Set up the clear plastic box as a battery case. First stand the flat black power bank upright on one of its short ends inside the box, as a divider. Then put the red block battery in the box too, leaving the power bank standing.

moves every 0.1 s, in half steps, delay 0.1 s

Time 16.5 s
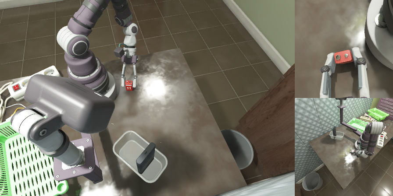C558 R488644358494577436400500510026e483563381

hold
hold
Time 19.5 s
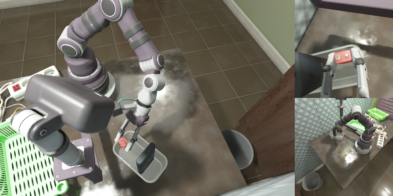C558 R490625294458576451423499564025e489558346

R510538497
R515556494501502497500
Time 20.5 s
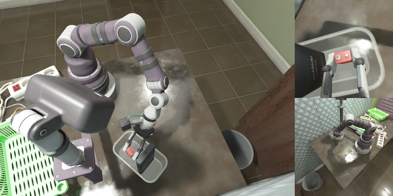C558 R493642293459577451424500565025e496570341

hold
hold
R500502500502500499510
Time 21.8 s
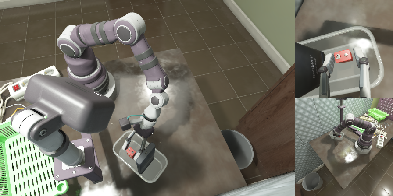C558 R494641294459578452424500565035e495568342

R506420531
R502402536500500500526
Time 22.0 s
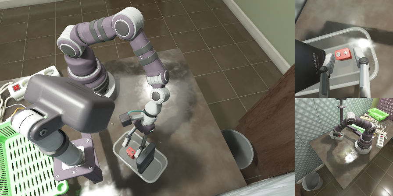C558 R494636296459578452424500565037e493564344

R494386538
R487378538500500500537
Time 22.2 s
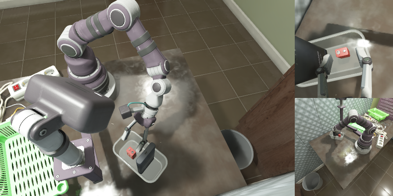C558 R495628298459578452424500565050e490559347

R481378534
R479394531501502502529
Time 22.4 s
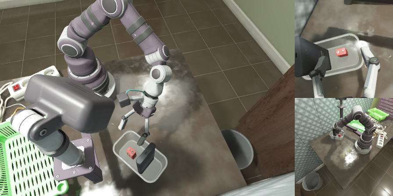C558 R494619301460578451424501565067e485553351

R481418523501502502500
R486446515
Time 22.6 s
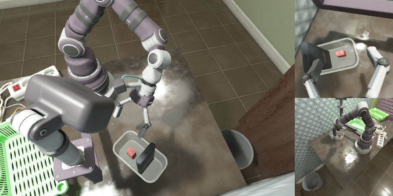C558 R492611303460578452424500565085e481550353

R492470509
hold
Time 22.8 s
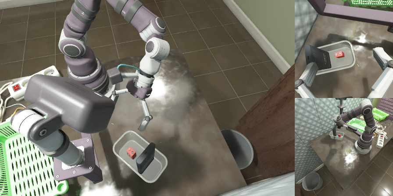C558 R491607305459578452424500565092e479549354

hold
R500498500
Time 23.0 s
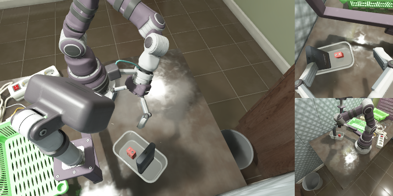C558 R491606305459578452424500565092e479549354

hold
hold
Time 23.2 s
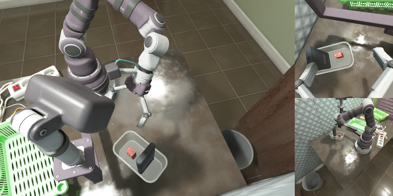C558 R491605305459578452424500565092e479549354

hold
hold
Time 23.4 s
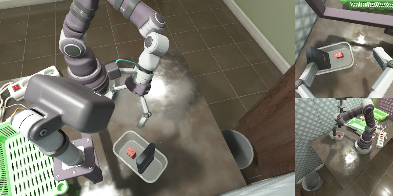C558 R491605305459578452424500565092e479549354

hold
hold
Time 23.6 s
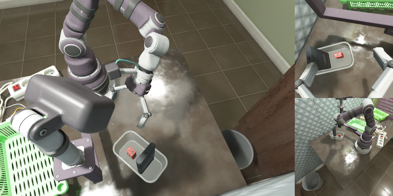C558 R491605305459578452424500565092e479549354

hold
hold
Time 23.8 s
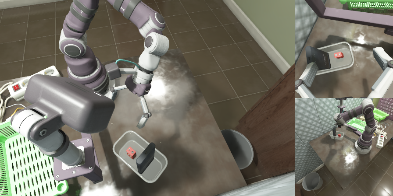C558 R491605305459578452424500565092e479549354

done
